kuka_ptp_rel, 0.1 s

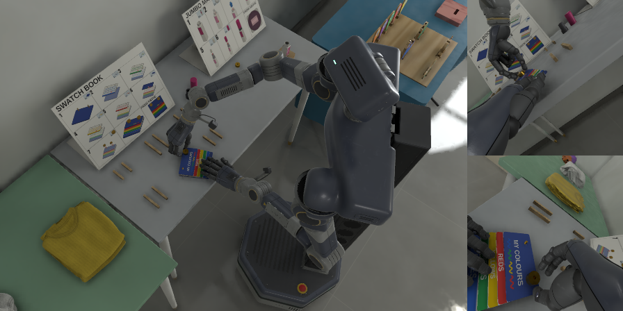R joints 34 58 -88 68 79 -48 -34, 553 -79 833, 0 0 -100, 50 87 0, 26, tips 15 26 124, 24 68 125, 6 66 124, -10 40 66, -21 39 59. L joints -9 -17 -26 93 -29 -23 24, 375 -27 761, 31 -14 -94, -84 42 -34, 30, tips 55 -104 74, 27 -144 97, 4 -153 102, -18 -145 97, -40 -123 85. Torso joints 619. Base. Camera 229 691 2226, 8 -49 -87, -97 -23 5

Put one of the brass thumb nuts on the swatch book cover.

R: PTP_REL {A1 0.04, A2 -0.19, A3 -0.53, A4 1.44, A5 -1.39, A6 0.22, A7 2.04}
R: GRIP(26.7)
L: GRIP(14.8)
